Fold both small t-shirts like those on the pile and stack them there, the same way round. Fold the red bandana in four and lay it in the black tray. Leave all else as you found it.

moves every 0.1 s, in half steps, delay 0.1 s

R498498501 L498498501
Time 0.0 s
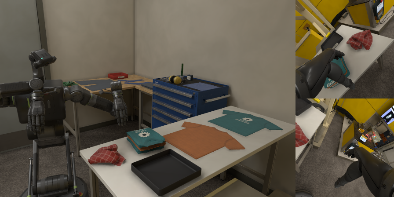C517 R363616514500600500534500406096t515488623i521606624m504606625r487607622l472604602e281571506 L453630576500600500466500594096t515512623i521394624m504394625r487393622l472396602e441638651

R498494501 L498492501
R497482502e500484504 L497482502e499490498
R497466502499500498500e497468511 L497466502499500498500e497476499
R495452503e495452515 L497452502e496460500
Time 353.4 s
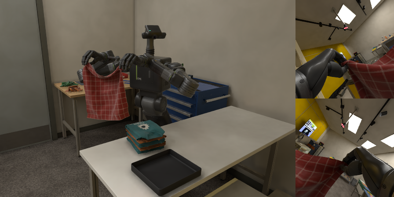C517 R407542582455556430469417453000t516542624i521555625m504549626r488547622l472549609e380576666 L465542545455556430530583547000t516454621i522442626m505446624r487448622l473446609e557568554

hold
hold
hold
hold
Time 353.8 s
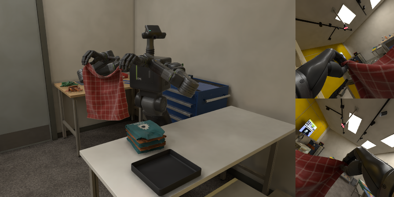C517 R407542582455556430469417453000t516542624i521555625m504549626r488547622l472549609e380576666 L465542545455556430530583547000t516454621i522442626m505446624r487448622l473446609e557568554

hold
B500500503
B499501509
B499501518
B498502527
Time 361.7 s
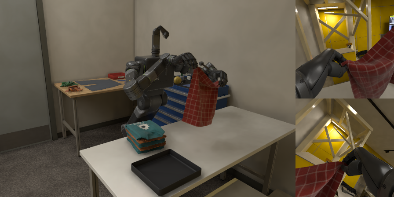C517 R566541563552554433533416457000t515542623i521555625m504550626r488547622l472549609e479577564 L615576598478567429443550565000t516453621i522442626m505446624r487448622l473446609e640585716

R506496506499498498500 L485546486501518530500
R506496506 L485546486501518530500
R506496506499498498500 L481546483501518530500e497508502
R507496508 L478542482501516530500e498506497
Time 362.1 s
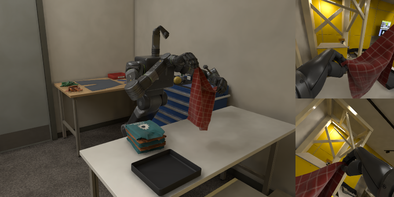C517 R568541564553553434533415458000t515542623i521555625m504550626r488547622l472549609e480577564 L611586595456560433442538572000t516453621i522442626m504446624r487448622l473446609e639588718

R506496506497498499500 L477540481501516530500
R504496507 L477538481501518530500
R503498505 L476536479501518530500t502488495
R504498507499498498500 L475534480501516530500
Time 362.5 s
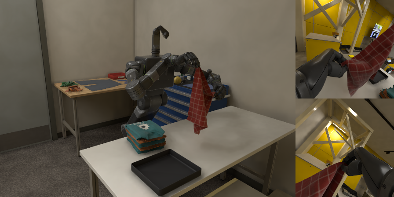C517 R569541565553552433533415459000t515542623i521555625m504550626r488547622l472549609e481577564 L607593591439551439444527578000t516453621i522442626m504446624r487448622l473446609e638588716

R506496506 L475532480500516528500
R506496506 L475528480502516527500r500501500
R505496504499500498500 L475524477501514525500
R503496505 L474524478501514525500
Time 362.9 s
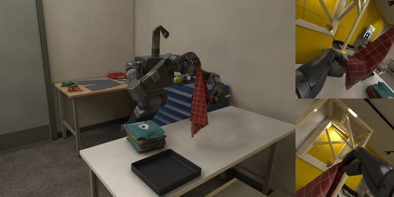C517 R571540566554551434532414460000t515542623i521555625m504550626r488547622l472549609e483577565 L601599587423537448450515585000t516453621i522442626m504446624r487449622l473446609e639588709

R503496505 L472524479501514525500
R504496507499498498500 L473520481501514525500
R503498505 L474516483501512522500
R503498505 L474514483500512521500
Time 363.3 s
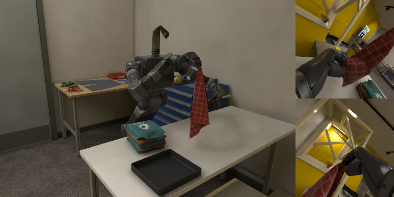C517 R573540567555551434532414461000t515542623i521555625m504550626r488547622l472549609e485577565 L596603583413523456456507589000t516453621i522442626m504446624r487449622l473446609e633601704

R502496503 L476512482501512518500
R502496503 L478512482500510516500
R502496503 L480510486500508516500
R501496506497498499500 L482508489499508514500
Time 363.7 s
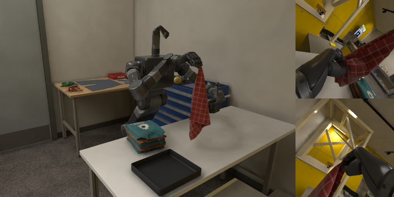C517 R573540567555551434532414461000t515542623i521555625m504550626r488547622l472549609e486577565 L591606579408512462462501593000t516453621i522442626m504446624r487449622l473446609e627608698

L489502493t501493497i498510497m500501499r500498500l499499500
L495500499499502503500t500504501i498504499m500498500r500494500l499495500
Lt500513503i499497500m500493501r500489500l499492500
Lt500514503m500493501r500492500l500494500
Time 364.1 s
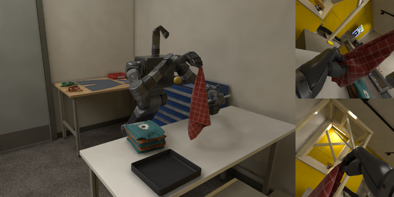C517 R574540567556550434532413462000t515542623i521555625m504550626r488547622l472549609e486577565 L590606578407508464464500593000t515458623i521443625m504443625r487443622l472442609e625610696

L498496501t500512502i500495500r500495500l501494500
Lt500505501i500498500
Lt500501500
R498498501 Lt500501500i500498500m500498500r500498500l500497500
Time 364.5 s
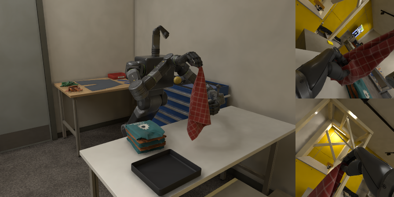C517 R574540567556550434532413462000t515542623i521555625m504550626r488547622l472549609e486577565 L590606578407508464464500593015t515469625i521438626m504438625r487438622l473436609e625610696

Lt500502500m500497500r500497500l500497500
Li500498500
hold
L499498503t500502500i500498500m500499500r500498500l500498500
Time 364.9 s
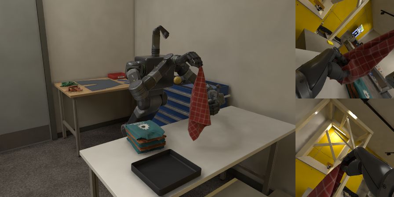C517 R574540567556550434532413462000t515542623i521555625m504550626r488547622l472549609e486577565 L590606578407509464464501593020t515470625i521436626m504436625r487435622l473433609e625610696

L503498505t500503500i500497500m500497500r500497500l500497500
L508500509t500502500i500498500m500498500r500498500l500499500
L514502517t500504500i500496500m500496500r500496500l500497500
L520504523l500497500
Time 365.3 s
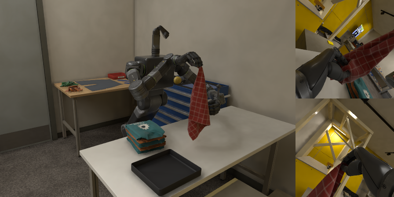C517 R574540567556550434532413462000t515542623i521555625m504550626r488547622l472549609e486577565 L591606579407509464464500593024t515473625i521434626m504433625r487433622l473431609e625610697

L526506529
L528510532e507496528
L526508529e508496526
L521508525e505498520
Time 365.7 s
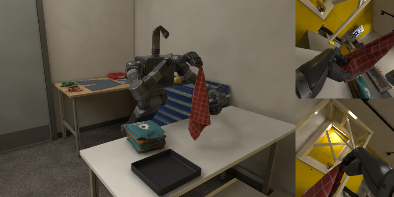C517 R574540567556550434532413462000t515542623i521555625m504550626r488547622l472549609e486577565 L597608586407509464464501593030t515476625i521431626m504431625r487430622l473428609e626610703

L511504515e500502512
L504500507e499500503
Le499500498
hold
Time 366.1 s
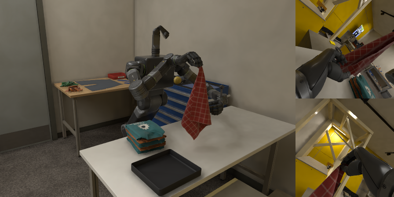C517 R574540567556550434532413462000t515542623i521555625m504550626r488547622l472549609e486577565 L599609587407509464464500593030t515476625i521431626m504431625r487430622l473428609e626610705

hold
hold
hold
hold
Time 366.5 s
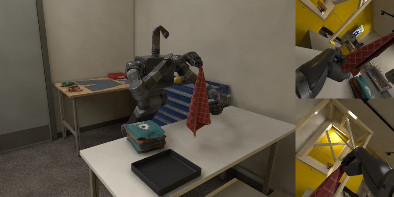C517 R574540567556550434532413462000t515542623i521555625m504550626r488547622l472549609e486577565 L599609587407509464464500593030t515476625i521431626m504431625r487430622l473428609e626610705

hold
hold
hold
hold
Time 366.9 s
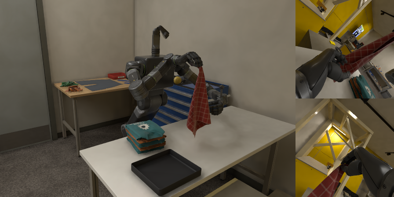C517 R574540567556550434532413462000t515542623i521555625m504550626r488547622l472549609e486577565 L599609587407509464464500593030t515476625i521431626m504431625r487430622l473428609e626610705

hold
hold
hold
hold
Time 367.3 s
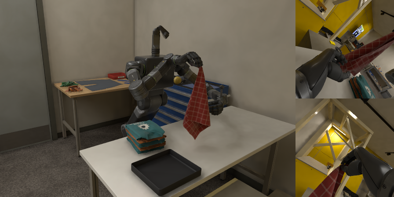C517 R574540567556550434532413462000t515542623i521555625m504550626r488547622l472549609e486577565 L599609587407509464464501593030t515476625i521431626m504431625r487430622l473428609e626610705

hold
hold
hold
hold
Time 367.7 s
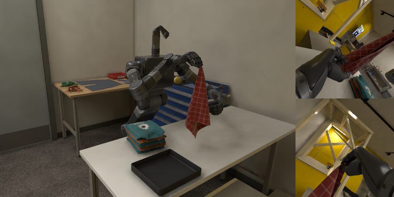C517 R574540567556550434532413462000t515542623i521555625m504550626r488547622l472549609e486577565 L599609587407509464464501593030t515476625i521431626m504431625r487430622l473428609e626610705

hold
hold
hold
hold
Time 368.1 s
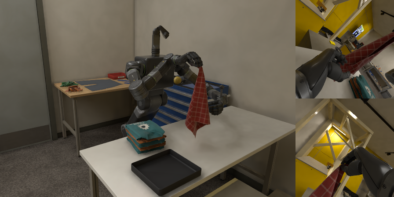C517 R574540567556550434532413462000t515542623i521555625m504550626r488547622l472549609e486577565 L599609587407509464464501593030t515476625i521431626m504431625r487430622l473428609e626610705

hold
hold
hold
hold
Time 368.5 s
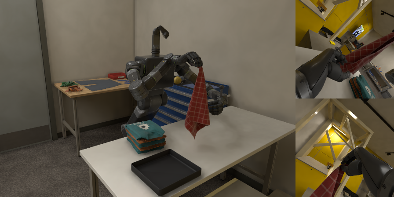C517 R574540567556550434532413462000t515542623i521555625m504550626r488547622l472549609e486577565 L599609587407509464464500593030t515476625i521431626m504431625r487430622l473428609e626610705

hold
hold
hold
hold
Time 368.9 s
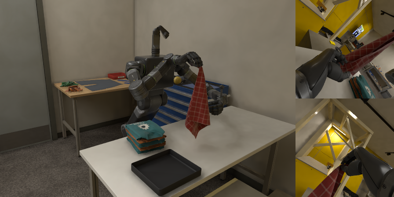C517 R574540567556550434532413462000t515542623i521555625m504550626r488547622l472549609e486577565 L599609587407509464464500593030t515476625i521431626m504431625r487430622l473428609e626610705

hold
hold
hold
hold
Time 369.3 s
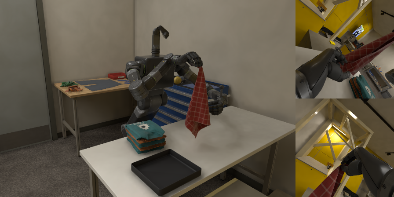C517 R574540567556550434532413462000t515542623i521555625m504550626r488547622l472549609e486577565 L599609587407509464464500593030t515476625i521431626m504431625r487430622l473428609e626610705

hold
hold
hold
hold
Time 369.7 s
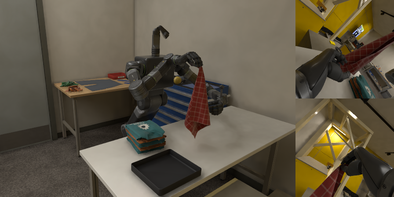C517 R574540567556550434532413462000t515542623i521555625m504550626r488547622l472549609e486577565 L599609587407509464464500593030t515476625i521431626m504431625r487430622l473428609e626610705

hold
hold
hold
hold
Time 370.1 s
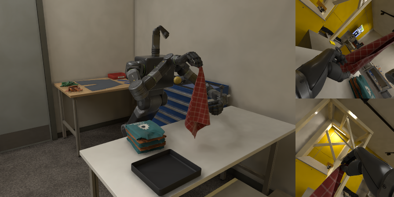C517 R574540567556550434532413462000t515542623i521555625m504550626r488547622l472549609e486577565 L599609587407509464464500593030t515476625i521431626m504431625r487430622l473428609e626610705

hold
hold
hold
hold
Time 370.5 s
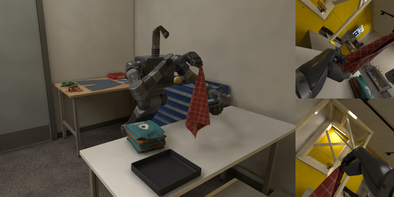C517 R574540567556550434532413462000t515542623i521555625m504550626r488547622l472549609e486577565 L599609587407509464464501593030t515476625i521431626m504431625r487430622l473428609e626610705

hold
hold
hold
hold
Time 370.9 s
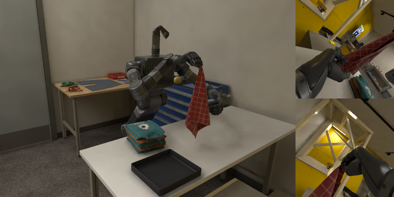C517 R574540567556550434532413462000t515542623i521555625m504550626r488547622l472549609e486577565 L599609587407509464464501593030t515476625i521431626m504431625r487430622l473428609e626610705

hold
hold
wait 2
R497498499500494500500 L499498503
R497498499500488500500 L500500507
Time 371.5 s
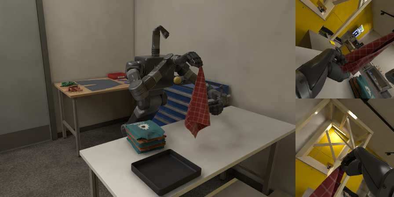C517 R574540567556550434532413462000t515542623i521555625m504550626r488547622l472549609e485577565 L599609587407509464464501593030t515476625i521431626m504431625r487430622l473428609e626610705

R496498498500484500500e465500495 L501500509502498499500
R496498500500482500500 L499500510r500501500
R496498500500480500500 L499500510500498500500
R497498499500478500500 L499500510
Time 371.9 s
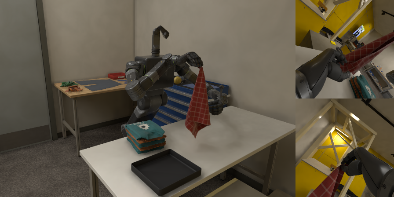C517 R574540567563550441537413466000t515542623i521555625m504550626r488547622l472549609e478578564 L599610589407509463463500593030t515476625i521431626m504431625r487430622l473428609e626610707

R498498497500476500500 L499500510
R497498495502474499500 L498500508500498500500t500499500i500501500m500501500l500501500
R498498497502474499500 L496500509
R498498497500472500500 L496500509500498500500
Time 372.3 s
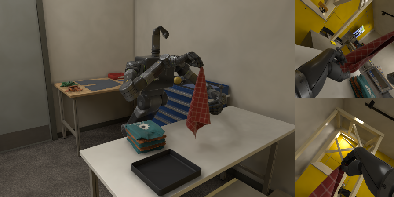C517 R574540567572550452542414472000t515542623i521555625m504550626r488547622l472549609e469579564 L599610590408509462462500593029t515475625i521431626m504431625r487431622l473429609e626610709

R499498498500472500500 L496498509500498500500
R498498497500472500500 L495500507
R498498497499472498500 L495500507
R498498497499472498500 L495500507500498500500
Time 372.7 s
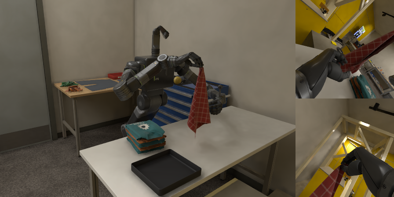C517 R575540566580551467547414481000t515542623i521555625m504550626r488547622l472549609e460578565 L599611592408509461461500592028t515475625i521432626m504432625r487431622l473429609e626610711

R499498498500472500500 L494498506
R499496498500472500500e462464501 L491498505
R501498497500472500500 L490500503
R500498496500474500500 L490500503
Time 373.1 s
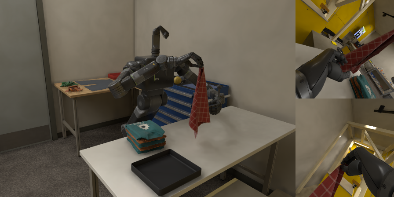C517 R575540566585550482549414490000t515542623i521555625m504550626r488547622l472549609e453572565 L598611593409509460460500592028t515475625i521432626m504432625r487431622l473429609e626610712

R499498498500474500500 L489500502
R499498498500478500500 L489498502500498500500
R501498495500482500500e493476500 L489498502
R501498497502482499500e512514497 L491498501
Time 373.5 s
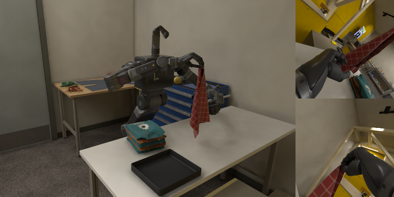C517 R576540566586550496550414498000t515542623i521555625m504550626r488547622l472549609e449562565 L596611593409509460460500592028t515475625i521432626m504432625r487431622l473429609e626611712

R501498502502482499500 L493498500
R500494500500482500500 L493496500
R498498501500488500500 L494498501
R498498504
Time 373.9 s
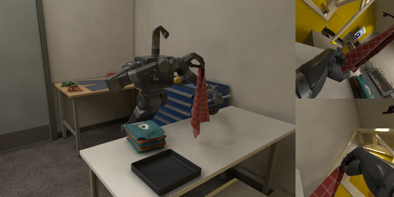C517 R576540565586550507550414503000t515542623i521555625m504550626r488547622l472549609e453570565 L595611592409509460459500591028t515475625i521432626m504432625r487431622l473429609e626611712

hold
hold
hold
hold
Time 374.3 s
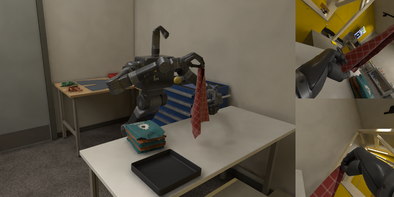C517 R576540565586550508550413504000t515542623i521555625m504550626r488547622l472549609e453570565 L594611592409509460459500591028t515475625i521432626m504432625r487431622l473429609e626611712

L498498501
R502498503
hold
R500498504
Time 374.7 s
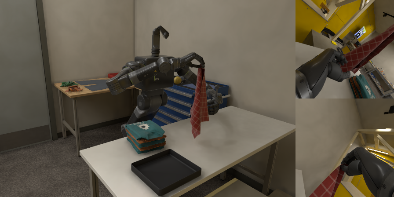C517 R576540565586550508550413504000t515542623i521555625m504550626r488547622l472549609e453570565 L594611592409509460459500591028t515475625i521432626m504432625r487431622l473429609e626611712

hold
hold
hold
hold
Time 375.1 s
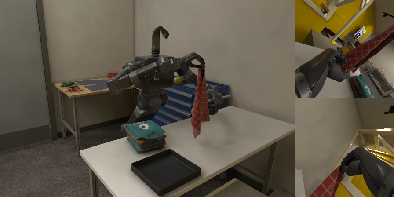C517 R576540566586550508550413504000t515542623i521555625m504550626r488547622l472549609e453570565 L594611592409509460459500591028t515475625i521432626m504432625r487431622l473429609e626611712

hold
hold
hold
hold
hold
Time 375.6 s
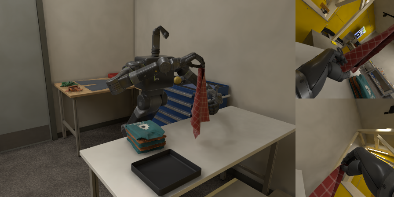C517 R576540566586550508550413504000t515542623i521555625m504550626r488547622l472549609e453570565 L594611592409509460459500591028t515475625i521432626m504432625r487431622l473429609e626611712

hold
hold
hold
hold
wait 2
